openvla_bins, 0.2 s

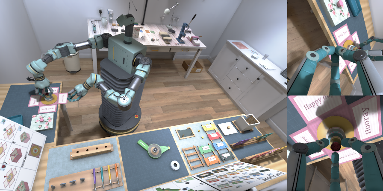R -730 -17 1089, -19 66 72, 61 -50 62, 30, tips 0 -23 147, 20 12 147, -20 12 147. L -534 25 1051, -80 58 13, -42 -39 -82, 0, tips 0 8 147, 6 -4 147, -7 -4 147. Base. Camera 987, 19 -66 -72

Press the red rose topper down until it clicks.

130 120 120 126 134 135 42 128 132 128 125 127 128 131 126 128 128 124 136 106 138 139 1 128 128 128 128 128 128 128 128 128 128 128 128
